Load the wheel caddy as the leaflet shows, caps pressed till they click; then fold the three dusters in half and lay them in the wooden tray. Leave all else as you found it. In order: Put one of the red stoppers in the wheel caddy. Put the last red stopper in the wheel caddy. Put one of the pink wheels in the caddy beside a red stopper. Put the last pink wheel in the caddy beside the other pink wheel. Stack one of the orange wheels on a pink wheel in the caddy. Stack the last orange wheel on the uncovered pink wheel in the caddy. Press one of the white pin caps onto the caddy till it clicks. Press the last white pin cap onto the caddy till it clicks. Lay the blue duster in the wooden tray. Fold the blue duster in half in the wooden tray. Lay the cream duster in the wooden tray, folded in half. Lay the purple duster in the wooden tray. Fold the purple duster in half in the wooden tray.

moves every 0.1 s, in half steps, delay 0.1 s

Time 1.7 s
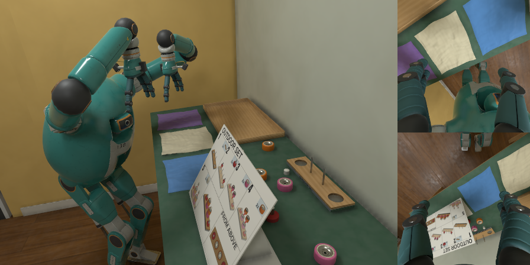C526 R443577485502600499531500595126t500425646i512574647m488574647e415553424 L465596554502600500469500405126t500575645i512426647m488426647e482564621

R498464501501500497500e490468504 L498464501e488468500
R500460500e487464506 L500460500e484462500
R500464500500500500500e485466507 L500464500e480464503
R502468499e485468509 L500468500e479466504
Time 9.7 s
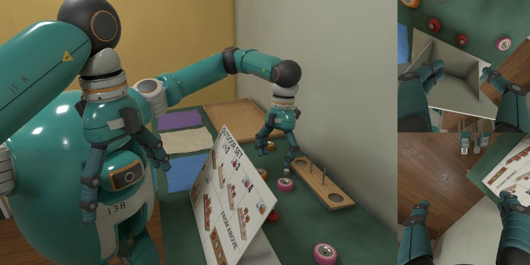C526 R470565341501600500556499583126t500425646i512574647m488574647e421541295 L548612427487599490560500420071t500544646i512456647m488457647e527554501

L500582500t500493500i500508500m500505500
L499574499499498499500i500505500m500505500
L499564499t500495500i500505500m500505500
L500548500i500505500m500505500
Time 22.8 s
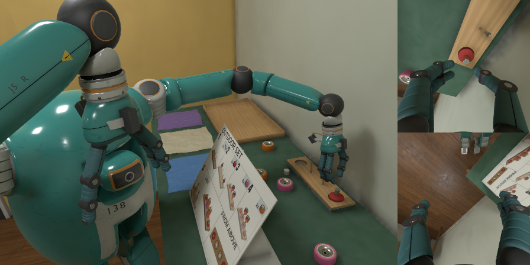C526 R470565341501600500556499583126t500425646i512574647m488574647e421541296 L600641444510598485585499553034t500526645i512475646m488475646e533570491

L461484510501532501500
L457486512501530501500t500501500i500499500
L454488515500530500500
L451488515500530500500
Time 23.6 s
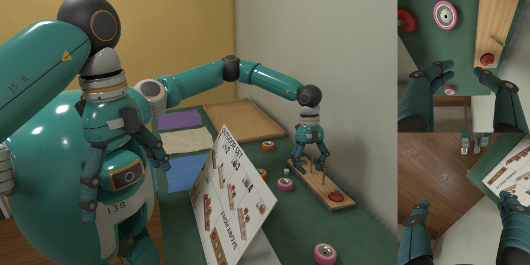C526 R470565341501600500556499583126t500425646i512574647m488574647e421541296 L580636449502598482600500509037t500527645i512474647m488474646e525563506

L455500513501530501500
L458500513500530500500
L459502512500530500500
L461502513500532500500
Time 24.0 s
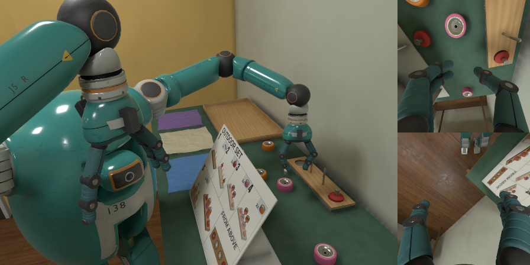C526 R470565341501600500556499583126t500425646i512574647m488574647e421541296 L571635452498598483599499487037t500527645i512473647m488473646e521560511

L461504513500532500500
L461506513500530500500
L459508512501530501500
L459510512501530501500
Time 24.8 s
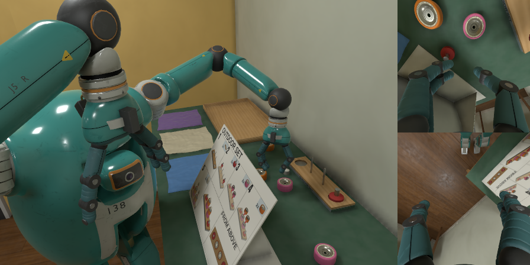C526 R470565341501600500556499583126t500425646i512574647m488574647e421541296 L554638457491599485584500446037t500527645i512473647m488473646e514555518

L464520507500532500500
L464522507500530500500
L468526506500522500500
L475530504500514500500t500499500i500501500
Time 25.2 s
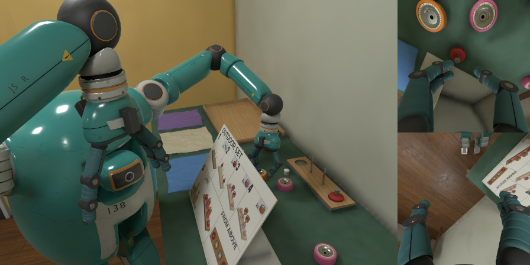C526 R470565341501600500556499583126t500425646i512574647m488574647e421541296 L545643459488599488568500427037t500527645i512473647m488473646e512554520

L483532501m500501500
L490528502
L494516500
L497506500
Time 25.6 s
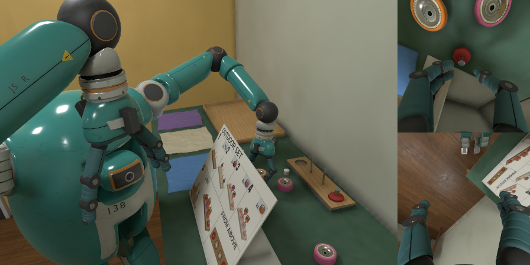C526 R470565341501600500556499583126t500425646i512574647m488574647e421541296 L542649459487599489565500424036t500527645i512474647m488474646e513556520

Lt500501500
hold
L501502499t500499500
L500516500t500496499i500503499m500503499
L499532499t500497500i500503500m500503500
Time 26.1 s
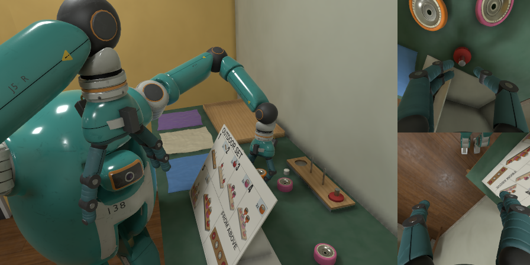C526 R470565341501600500556499583126t500425646i512574647m488574647e421541296 L542650459487599489565500424036t500527645i512474647m488474646e513556520

L499542499m500502500e515514489
L497540500
L499524499t500497500i500502500m500502500
Lt500500501i500501500m500501500
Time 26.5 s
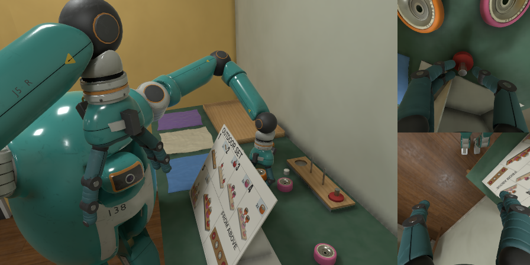C526 R470565341501600500556499583126t500425646i512574647m488574647e422542295 L541659459487598489565500424031t500524645i512477646m488477646e515560518

Lt500501500
Lt500501500
hold
hold
Lt500495500i500504500m500504500
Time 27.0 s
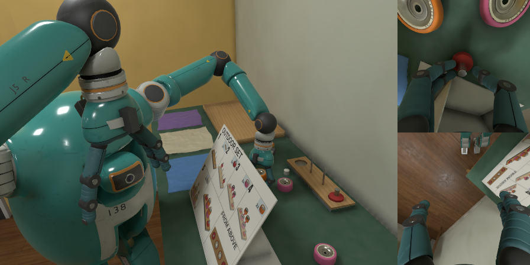C526 R470565341501600500556499583126t500425646i512574647m488574647e422541295 L541659459487599489565500424029t500524645i512477646m488478646e515560518

hold
Lt500495500i500505500
Lt500495500i500505500m500504500
Lt500495500i500505500m500504500
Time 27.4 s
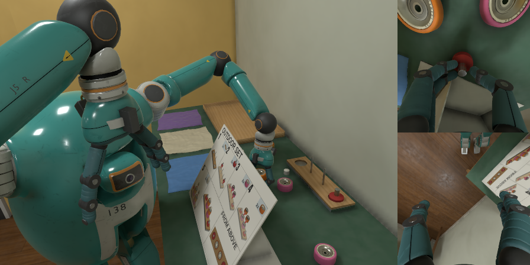C526 R470565341501600500556499583126t500425646i512574647m488574647e422541295 L541659459487599489565500424021t500519645i512482646m488481646e515560518

Lt500495500i500505500
Lt500495500i500505500m500504500
Lt500495500i500505500m500504500
Lt500495500i500505500m500504500
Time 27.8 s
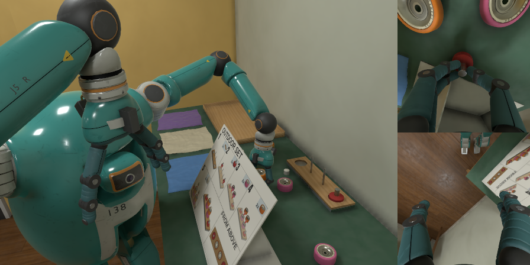C526 R470565341501600500556499583126t500425646i512574647m488574647e422541295 L541658459487599489565500424011t500514646i512487647m488485646e515560518

Lt500501500i500500499m500504501
Li500499499m500504500
Lt500495498i500504498m500502499
Lt500490496i500507498m500503498
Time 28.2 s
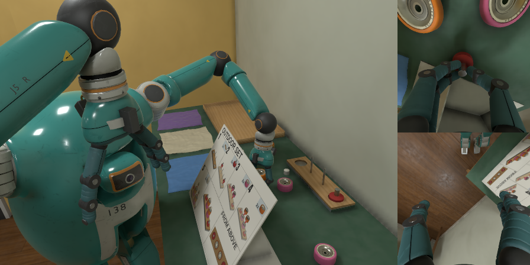C526 R470565341501600500556499583126t500425646i512574647m488574647e422541295 L541658459487599489565500424009t500514646i512487646m488488647e515560518

Lt500491497i500506499m500501499
Lt500492497i500506498m500504498
Lt500492497i500507498
Lm500505498
hold
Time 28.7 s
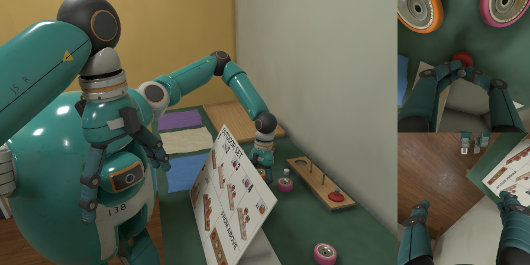C526 R470565341501600500556499583126t500425646i512574647m488574647e422541295 L541658459487599489565500424006t500511645i512488646m488488646e515560518

hold
L501480501
L503460503
L509444505500498500500
L512440508500494500500
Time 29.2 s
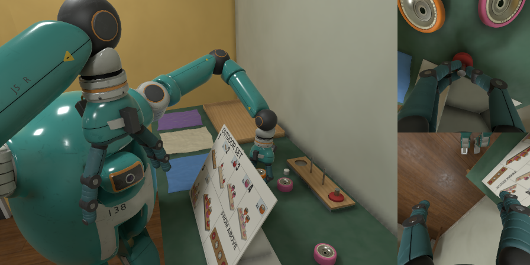C526 R470565341501600500556499583126t500425646i512574647m488574647e422541295 L542654459487599489565500424006t500511645i512488647m488488646e514558518

L517450511500484500500t500491497i500509497m500506498
L520466513499476501500t500490496i500510496
L525476517499472501500m500507497
L528478520500470500500
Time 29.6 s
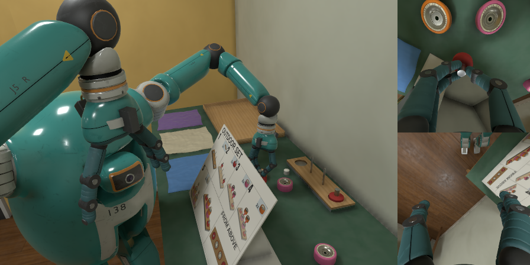C526 R470565341501600500556499583126t500425646i512574647m488574647e422541295 L545644461488598487573500432006t500511646i512488647m488488646e510553521

L529480524500470500500
L532482527500470500500
L535484530500470500500
L538486529500470500500
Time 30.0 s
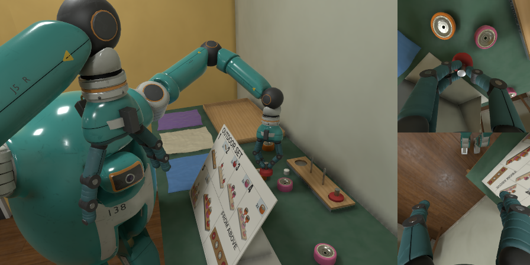C526 R470565341501600500556499583126t500425646i512574647m488574647e422541295 L551640466492598485586500450005t500511646i512488647m488489646e508550522

L538490529500472500500
L537492531501472501500
L537492531501470501500
L537494531500470500500
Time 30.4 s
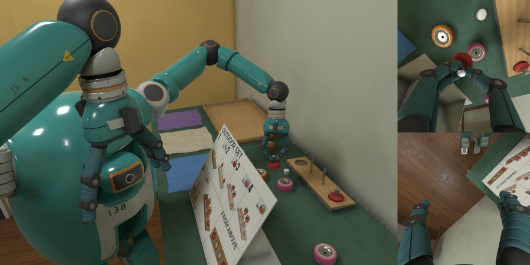C526 R470565341501600500556499583126t500425646i512574647m488574647e422541295 L558638472494598483594500467005t500511646i512488647m488489646e507550522

L535496530500472500500
L535498530500470500500
L534500525500470500500
L532500527500470500500
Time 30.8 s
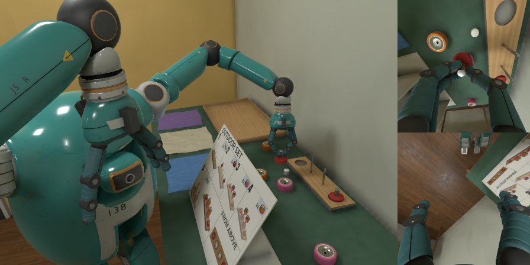C526 R470565341501600500556499583126t500425646i512574647m488574647e422541295 L567636479498598483600500491005t500511646i512488647m488489646e508551522

L532500527500470500500
L532502527500470500500
L531504526500472500500
L531504526500472500500
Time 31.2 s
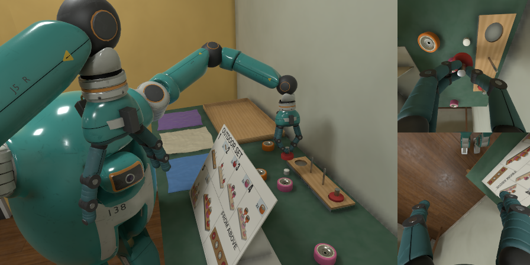C526 R470565341501600500556499583126t500425646i512574647m488574647e422541295 L574636484502598483599500511005t500511646i512488647m488489646e509552521

L532504527501470499500
L532504527501470499500
L532506527500470500500
L531508526500472500500
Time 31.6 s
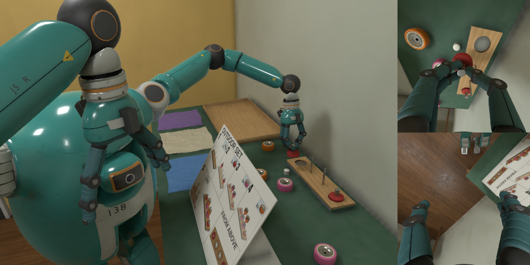C526 R470565341501600500556499583126t500425646i512574647m488574647e422541295 L581638491506599484594500535005t500511646i512488647m488489646e511554520

L532508527500472500500
L532510527500470500500i500511496m500506498
L528510523500474500500
L523510519500478500500
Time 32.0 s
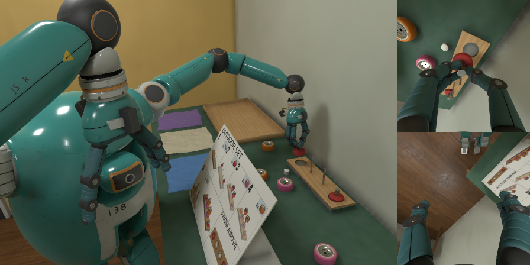C526 R470565341501600500556499583126t500425646i512574647m488574647e422541295 L588639497509599486584500554005t500511646i512488647m488489646e514558519

L518508513500484500500
L510506509501490499500
L504502504
L501500501500498500500
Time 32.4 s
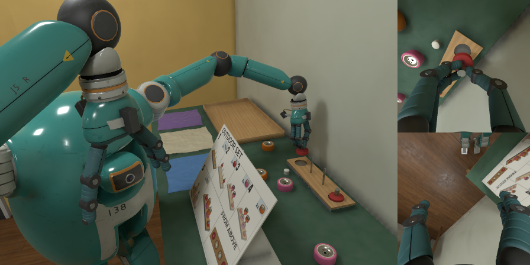C526 R470565341501600500556499583126t500425646i512574647m488574647e422541295 L592641500511599487577500564005t500511646i512489647m488488646e516560517

hold
hold
L500502500
L499508499
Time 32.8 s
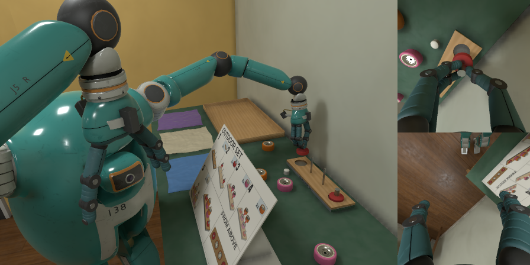C526 R470565341501600500556499583126t500425646i512574647m488574647e422541295 L592642500511599487576500565005t500511646i512489647m488488646e516560517

L497516497
L498522496
L500524497
L499524499
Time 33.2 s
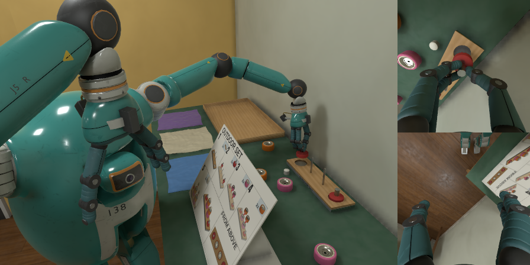C526 R470565341501600500556499583126t500425646i512574647m488574647e422541295 L592645499511599487576500565005t500511646i512489647m488488646e516561517

L499522499e507502493
L499522499
L501520499
L496532502
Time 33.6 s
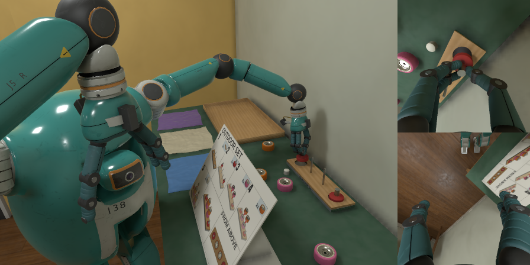C526 R470564341501600500556499583126t500425646i512574647m488574647e421540296 L592650499512598487576500565005t500511646i512489647m488488646e517562516

L501520501t500491496i500511495
L503514500
L500512500
L501512499
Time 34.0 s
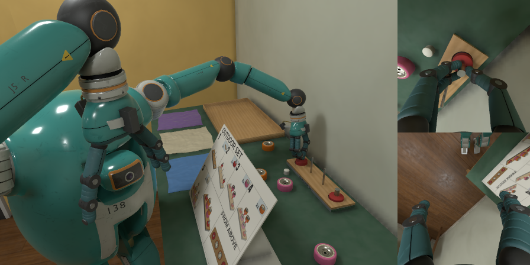C526 R470564341501600500556499583126t500425646i512574647m488574647e421541296 L592654500511598487576500565005t500510645i512488646m488489646e518565515

hold
hold
hold
L501504496
L501502496
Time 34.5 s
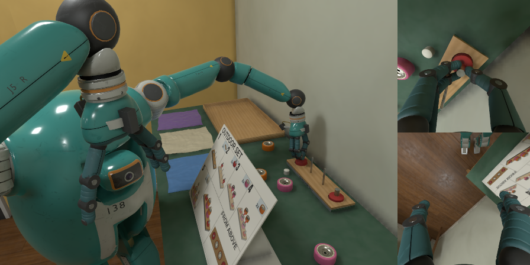C526 R470565341501600500556499583126t500425646i512574647m488574647e421541296 L592654500511599487576500565004t500510645i512488646m488489646e519565515

Lt500493497i500513494
L501502496
L500502494
hold
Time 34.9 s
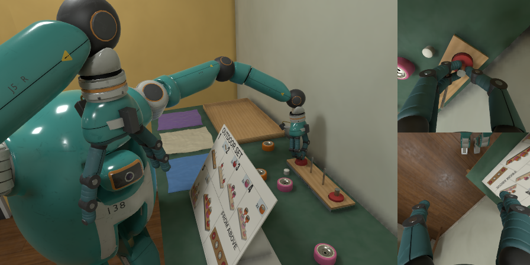C526 R470565341501600500556499583126t500425646i512574647m488574647e421541296 L592654500511599487576500565005t500510645i512489646m488489646e518565515

L500506494
L498508496
hold
L501508496
